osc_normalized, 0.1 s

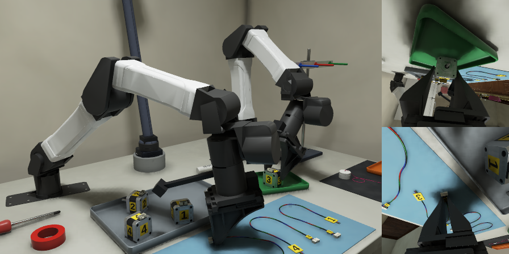R 462 -33 15, 8 16 -98, -92 40 -1, 9. L 303 247 36, 13 -65 -75, 98 19 1, 48. Camera 939 -328 366, -87 44 -23, 45 89 -1

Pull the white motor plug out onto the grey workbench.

[0.000, 0.000, 0.000, 0.000, 0.000, 0.000, 0.08, -0.003, 0.000, -0.003, 0.000, 0.000, 0.000, -0.51]
